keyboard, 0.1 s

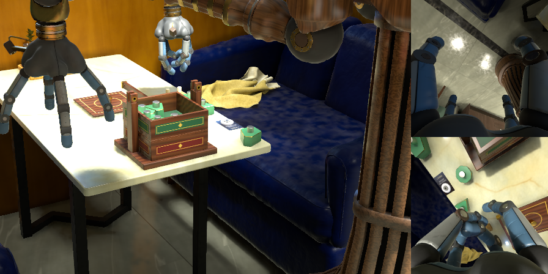R -85 707 2256, 8 99 -9, -72 12 68, 0, tips 0 13 158, 22 0 179, 0 -24 113, -28 0 179. L -301 537 1337, 0 100 0, -35 0 94, 195, tips 0 110 179, 110 0 179, 0 -110 179, -110 0 179. Base. Camera 895, 1 39 92, 100 -2 0

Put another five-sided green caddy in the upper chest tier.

R> d8 f19 w28 k1 q6 l1
